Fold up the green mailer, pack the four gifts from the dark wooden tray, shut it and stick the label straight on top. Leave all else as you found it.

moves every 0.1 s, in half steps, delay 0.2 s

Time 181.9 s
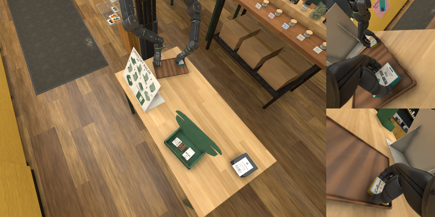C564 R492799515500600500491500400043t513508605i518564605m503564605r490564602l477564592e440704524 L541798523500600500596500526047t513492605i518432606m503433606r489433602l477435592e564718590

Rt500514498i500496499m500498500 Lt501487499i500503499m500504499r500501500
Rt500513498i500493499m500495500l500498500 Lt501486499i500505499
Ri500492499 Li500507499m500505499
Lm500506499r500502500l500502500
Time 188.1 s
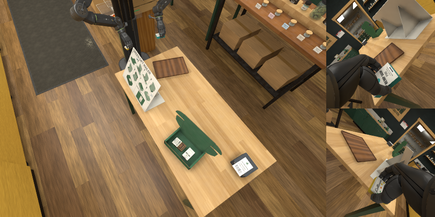C564 R427767534509599489565486426040t513511604i518564605m503565605r490565602l477561592e356684521 L493767570504599486471514595045t513492605i518433605m504434605r490434602l477437592e518720666

B500447526
B500444527
B500441528
B501439530
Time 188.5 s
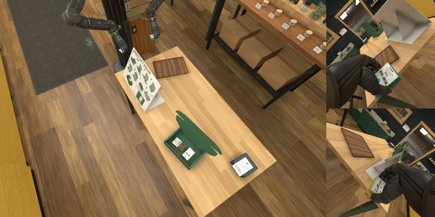C564 R416766525510599490570486430040t513511604i518564605m503565605r490565602l477561592e346684507 L479767566505599487464514592045t513492605i518433605m504434605r490434602l477437592e497720663

B501436531
B501434532
B501433532
B501432533
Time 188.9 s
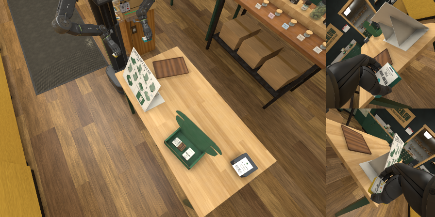C564 R403766512511599491576486437040t513511604i518564605m503565605r490565602l477561592e335684488 L462767558506599487456514589045t513492605i518433605m504434605r490434602l477437592e472720657

B501431534
B501430534
B501430534
B501430534
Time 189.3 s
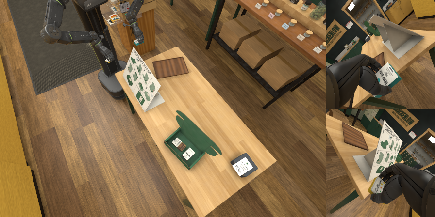C564 R390766496512599492582486445040t513511604i518564605m503565605r490565602l477561592e325684466 L444767548507599488447514584045t513492605i518433605m504434605r490434602l477437592e444720648

B501430534
B501431533
B501433533
B500434532
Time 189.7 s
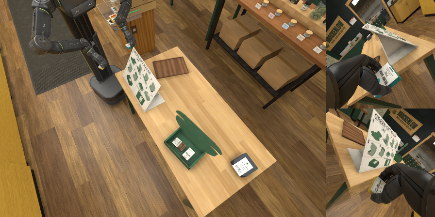C564 R379767479513599493587486454040t513511604i518564605m503565605r490565602l477561592e316684442 L427767536508599489439514578045t513492605i518433605m504434605r490434602l477437592e417720635

B500436531
B501438530
B501441529
B500444527
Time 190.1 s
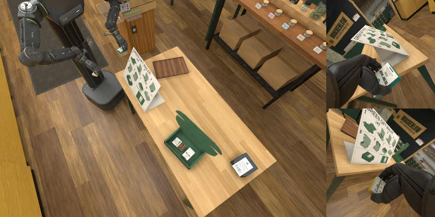C564 R369767462513599495591486462040t513511604i518564605m503565605r490565602l477561592e311684419 L411767523510599490432514572045t513492605i518433605m504434605r490434602l477437592e392720621

B500447526
B500450524
B500453523
R499498502 B500458521
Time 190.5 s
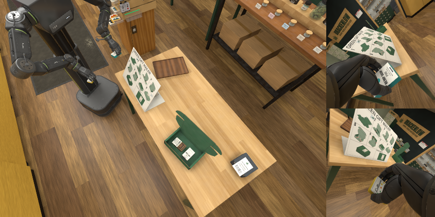C564 R363767446514599496594486470040t513511604i518564605m503565605r490565602l477561592e308684399 L400767511510599491426514566045t513492605i518433605m504434605r490434602l477437592e372720607

Ri499493499m501495499r501497499 B501462518
B500466516
Lt498487499m499504500 B500470514
B500475512
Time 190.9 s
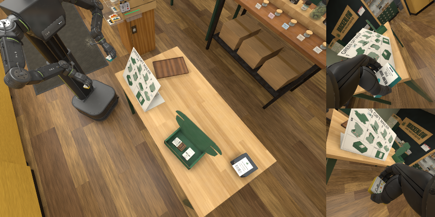C564 R358767434514599497596486476040t513511604i518564605m503565605r490565602l477561592e307684383 L391766501511599491422514561045t513492605i518433605m504434605r490434602l477437592e358720595

B500480510
B500485508
B500490505
Lt501486499
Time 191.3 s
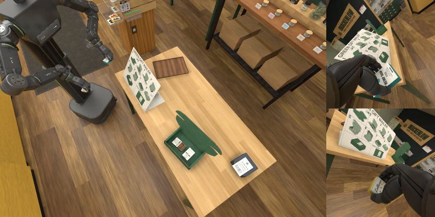C564 R356767426514599497597486480040t513511604i517564605m504565605r490565602l477561592e307684374 L387766495511599492420514558045t512492605i518433605m503433606r490433602l477437592e350720587

B500498501
B501497502
B503493504
B505490506
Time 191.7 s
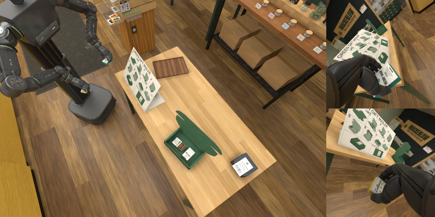C564 R356767425514599497597486481040t513511604i517564605m504565605r490565602l477561592e307684371 L386767493511599492419514557045t512491605i518433605m503433606r490433602l477437592e348720585

B507486508
B509482510
B510479511
B511476513
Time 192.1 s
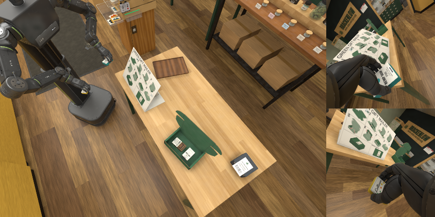C564 R357766422514599497597486482040t513511604i517564605m504565605r490565602l477561592e309684367 L386767491511599492418514556045t513491605i518433605m503433606r490433602l477437592e346720582

B513473515
B515470518
B517467519
B518464521
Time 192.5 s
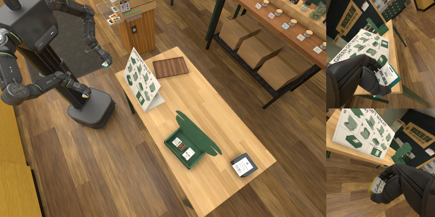C564 R361766414514599498598486486040t513511604i517564605m504565605r490565602l477561592e315684357 L387767484512599492416514553045t513491605i518433605m503433606r490433602l477437592e344720573

B520461522
Ri501494499r499499500 B521458524
B523455525
B524453527
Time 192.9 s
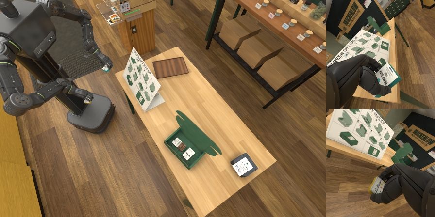C564 R367766401514599499599486492040t513511604i517564605m504564605r490565602l477561592e325684342 L389767473512599493413514547045t513491605i518433605m503433606r490433602l477437592e340720560

B525451529
Lm501505499 B526448530
B527446531
B529444532
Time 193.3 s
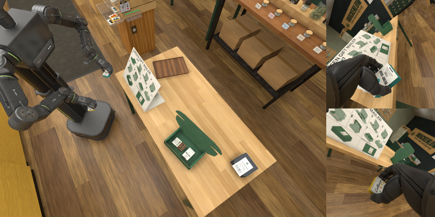C564 R376766386514599500599486500040t513511604i518564605m504565605r489565602l477561592e339684324 L392767459513599494409514540045t513491605i518433605m503433606r490433602l477437592e336720541

B530442533
B531440534
B531439535
B532438536
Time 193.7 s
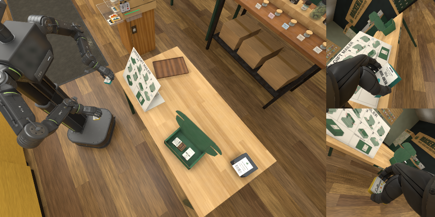C564 R387766371514599501599486509040t513511604i518564605m504565605r489565602l477561592e358684303 L396767445513599495406514532045t513491605i518433605m503433606r490433602l477437592e334720519

B533436537
B534435537
B534434538
B535433538
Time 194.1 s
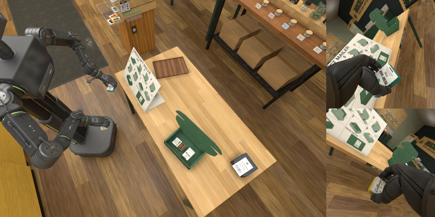C564 R404766350514599503597486520040t513511604i518564605m504565605r489565602l477561592e381684282 L405767425514599497403514521045t513491605i518433605m503433606r490433602l477437592e334720495

B535433539
B535432539
B535432539
B535432539
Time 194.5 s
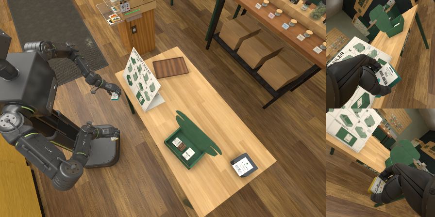C564 R424766333514599505594486531040t513511604i518564605m504565605r489565602l477561592e408684262 L416767407514599498401514510045t513491605i518433605m503433606r490433602l477437592e337720468

B536432539
B536432539
Rt500513499i499494499m499495499r501498499 B535433539
B534434539
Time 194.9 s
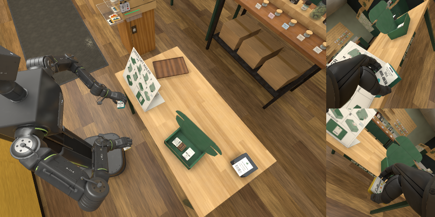C564 R445766318513599506589486542040t513511604i518564605m504565605r489565602l477561592e438684246 L428767390514599500401514498045t513491605i518433605m503433606r490433602l477437592e343720442

B534434538
B534435537
B533436536
B532437536
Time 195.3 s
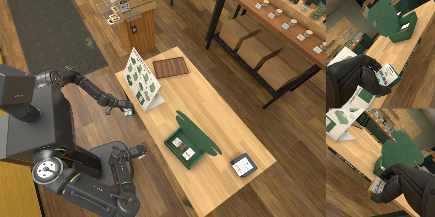C564 R468766305512599508584486552041t513511605i517564605m503564605r490565601l477561592e469684233 L443767376514599502402514486045t513491605i518433605m503433606r490433602l477437592e352720417

B532438536
B531440535
B530442533
B529444532
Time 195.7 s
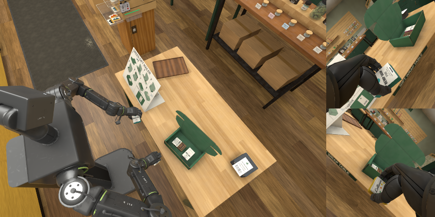C564 R491766296511599509578486561040t513511605i517564605m503564605r490565601l477561592e500684224 L458767363514599503404514476045t513491605i518433605m503433606r490433602l477437592e363720394

B528446531
B526448530
B525450528
B524453527
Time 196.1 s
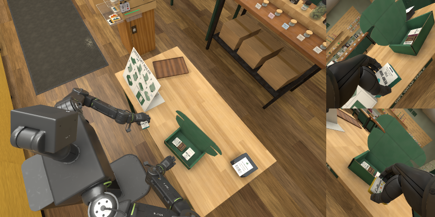C564 R512766290510599510571486569040t513511605i517564605m503564605r490565601l477561592e528684219 L472767354513599505407514466045t513491605i518433605m503433606r490433602l477437592e375720375

B523456526
B521458524
B520460522
B518463521
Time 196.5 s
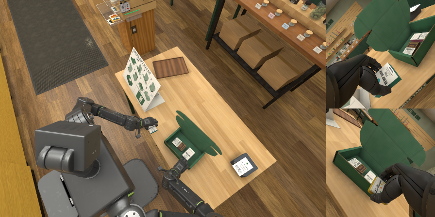C564 R530767286509599511565486574040t513511605i517564605m503564605r490565601l477561592e552684218 L485767347513599506410514459045t513491605i518433605m503433606r490433602l477437592e387720360

B517467520
B515470518
Rr499499500 B513472515
B512475513
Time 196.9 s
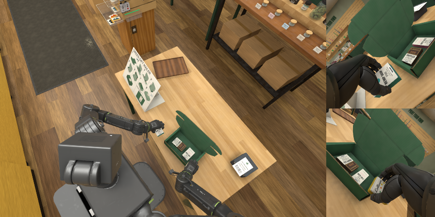C564 R544767285509599511560486578040t513511605i517564605m503564605r490565601l477561592e570684217 L496767342512599507413514453045t513491605i518433605m503433606r490433602l477437592e396720349

Lt501487499 B510479512
B509483510
B507486508
L496498499500500500500 B505489506
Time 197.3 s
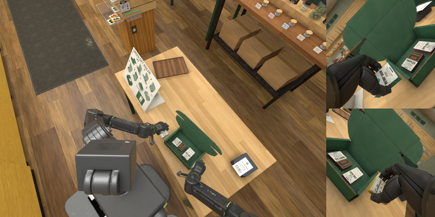C564 R554767284508599512557486581040t513511605i517564605m503564605r489565601l477561592e583684218 L503767339512599507415514449045t513491605i518433605m503433606r490433602l477437592e403720342

B503493504
B502496502
hold
hold
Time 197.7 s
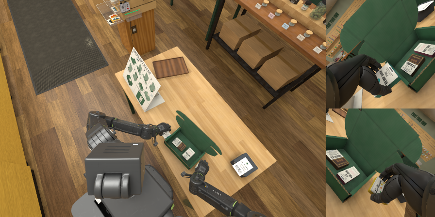C564 R558767284508599512556486582040t513511605i517564605m503564605r489565601l477561592e588684218 L506767338512599507416514448045t513492605i518433605m503433606r490434602l477437592e407720339

L498500501
hold
hold
hold
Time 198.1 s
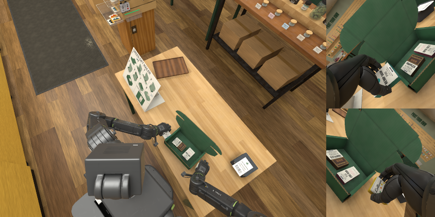C564 R558766284508599512555486582040t513511605i517564605m503564605r489565601l477561592e589684218 L506766338512599507416514448045t513492605i518433605m503433606r490434602l477437592e407720339

L533508484497492505500
L568520469494486508500
L599528455491480511500
Rt499513498m501495499 L610530450491478513500
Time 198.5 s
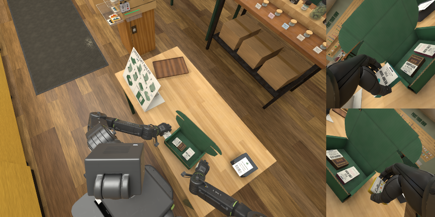C564 R558766284508599512555486582040t513511605i517564605m503564605r489565601l477561592e589684218 L508768337511599507417513446045t513492605i518433605m503433606r490434602l477437592e408721338

L606536451491480513500
L593542455493482511500
L567558467494486508500e588528459
L543570477e557518468
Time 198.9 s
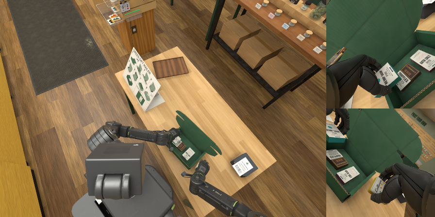C564 R558767284508599512555486582040t512511605i517564605m503564605r489565601l477561592e589684218 L525773330503600503423504436045t513492605i518433605m503433606r490434602l477437592e428734330

L521580487e531510478
L507578496498498501500t499486498m500505498
L499566498
L498552499
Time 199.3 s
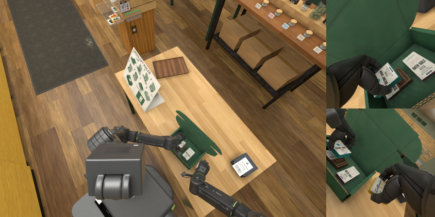C564 R558766284508599512555486582040t512511605i517564605m503564605r489565601l477561592e589684218 L532784327500600500426500433045t513492605i518433605m503433606r490434602l477437592e439738324

L498532499
hold
hold
hold
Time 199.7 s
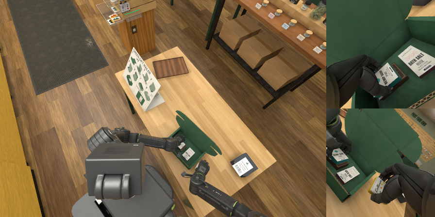C564 R558766284508599512555486582040t512511605i517564605m503564605r489565601l477561592e589684218 L533793327500600500426500432045t513491604i518433605m503433605r490434602l477437592e440739322

hold
hold
hold
L498498501
L497498503
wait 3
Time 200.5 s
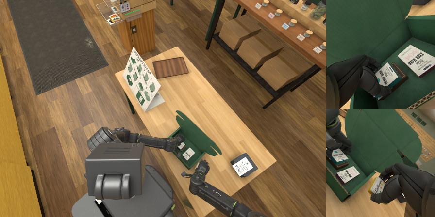C564 R558766284508599512555486582040t512511605i517564605m503564605r489565601l477561592e589684218 L533793327500600500426500432045t513491604i518433605m503433605r490434602l477437592e440739322

hold
Lt500493500i500503500m500502500r500501500
Lt501500500i500501500m500501500r500501500
Lt500501500i500499500m500499500r500499500l500499500
Lt500501500i500498500m500498500r500498500l500498500
Lt499501500i500497500m500497500r500497500l500497500
